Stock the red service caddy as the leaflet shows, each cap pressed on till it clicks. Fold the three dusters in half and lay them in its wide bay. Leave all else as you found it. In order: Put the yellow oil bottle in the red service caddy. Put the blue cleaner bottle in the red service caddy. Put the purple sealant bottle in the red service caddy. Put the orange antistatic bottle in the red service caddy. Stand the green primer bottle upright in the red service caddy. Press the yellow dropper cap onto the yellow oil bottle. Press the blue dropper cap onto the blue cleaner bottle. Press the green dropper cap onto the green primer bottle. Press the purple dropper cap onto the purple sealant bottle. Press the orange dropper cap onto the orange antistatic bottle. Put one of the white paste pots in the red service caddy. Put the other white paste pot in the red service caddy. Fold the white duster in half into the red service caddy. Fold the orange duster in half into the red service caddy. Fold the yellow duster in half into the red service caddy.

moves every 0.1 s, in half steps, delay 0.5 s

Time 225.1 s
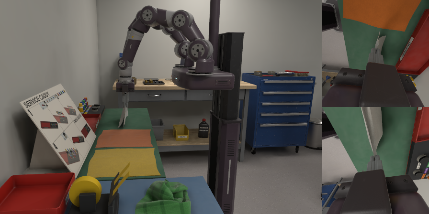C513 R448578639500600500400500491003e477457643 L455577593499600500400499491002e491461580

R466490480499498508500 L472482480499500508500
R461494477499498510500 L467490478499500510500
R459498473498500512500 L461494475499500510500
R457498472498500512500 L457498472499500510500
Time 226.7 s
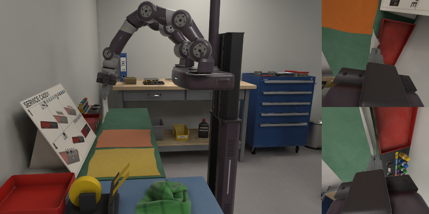C513 R419570622480598498403480490003e474460635 L426567576480598499402480490002e486460569

R450504494498500514500 L451502492498500514500
R450504496498500514500 L450502494498500514500
R450502496498500514500 L448502493498500514500
R450502496500500514500 L448502493498498514500
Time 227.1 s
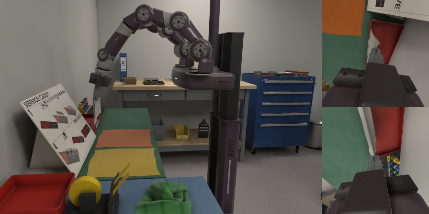C513 R409571618472596497404472490003e472465634 L416567573473596498404473491002e483465567

R450502496500500512500 L450502494498498514500
R450504496498500512500 L450502494498500514500
R450504496498500514500 L450502494498500514500
R452504496498500514500 L450502494498500514500
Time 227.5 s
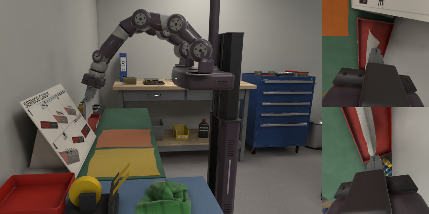C513 R398572617464593495407464490003e468470633 L405568571464593497407464491002e479470567

R450502498498500514500 L448502493498500514500
R452500498498500514500 L450502494498500514500
R464502497501502510500 L462500495498500512500
R478500499501502508500 L478500497499500508500
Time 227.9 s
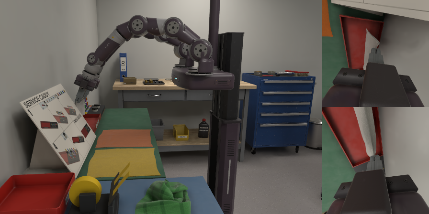C513 R387573616456590495411456491003e465477633 L394570570456590496411456491002e476477566

R490498501 L492498499
hold
hold
hold
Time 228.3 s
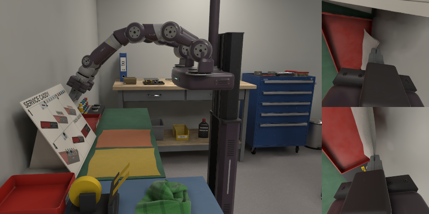C513 R377574615449586494414449491003e463484633 L383570569449586495415449492002e473484566

hold
hold
R504498501
hold
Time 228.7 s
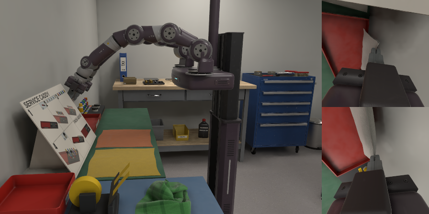C513 R376574615448585495415447491003e462486633 L382570569447585495416447492002e472485566

hold
hold
hold
hold
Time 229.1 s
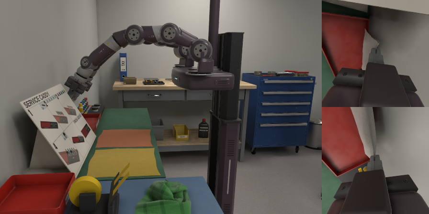C513 R376574615448585495415447491003e462486633 L382571569447585495416447492002e472486566

hold
hold
hold
hold
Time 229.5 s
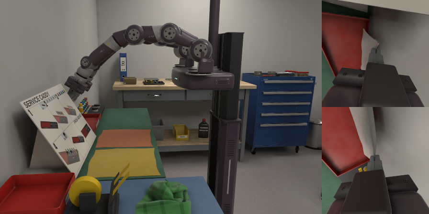C513 R376574615448585495415447491003e462486633 L382570569447585495416447492002e472486566

hold
R498502502 L500504498
R496508501 L496510498
R492516501 L492518497
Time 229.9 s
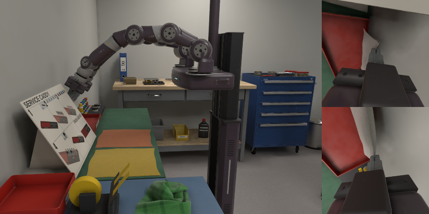C513 R376574615448585495415447491003e462486633 L382571569447585495416447492002e472486566

R492520501 L490522497
R496524501 L494526497
R500522502500500502500 L498526498
R506520503 L504526499
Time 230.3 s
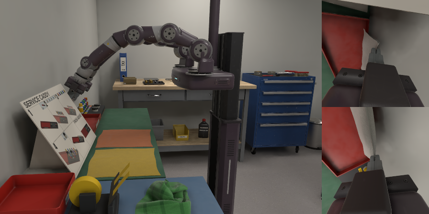C513 R375575615448585495415448491003e462487633 L382572569448585495415447492002e472487566

R512518503500500500500 L510522499
R520516503 L518518502
R526512503500500498500 L524514503498498500500
R528510504500500498500 L528512502498498498500
